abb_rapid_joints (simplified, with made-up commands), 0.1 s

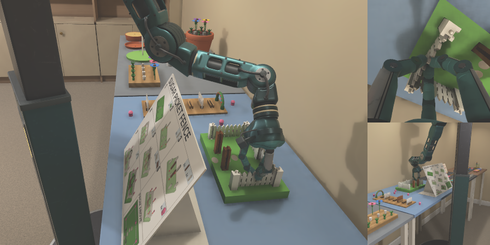R joints 51 24 60 -43 -68 -107, 307 -413 72, -5 -7 -100, 40 91 -8, 2, tips 0 -12 153, 7 4 150, -7 4 151. Torso joints 822. Base. Camera -196 -771 559, 50 70 -51, 83 -56 5
MoveAbsJ [51.2,23.8,60.3,-43.1,-67.6,-106.7], v10, fine, tool0;
g_MoveTo 1.9;
Set_thumb [0.0,-11.9,152.6];
Set_index [7.1,4.1,149.9];
Set_middle [-6.6,3.8,150.7];
Set_torso [821.8];
Set_base [0.0,0.0,0.0];

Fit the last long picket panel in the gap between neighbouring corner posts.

MoveAbsJ [51.2,24.2,58.7,-43.5,-66.7,-105.7], v80, fine, tool0;
g_MoveTo 0.0;
Set_thumb [0.0,-0.8,146.7];
Set_index [0.1,-1.9,144.9];
Set_middle [3.3,-3.2,143.8];
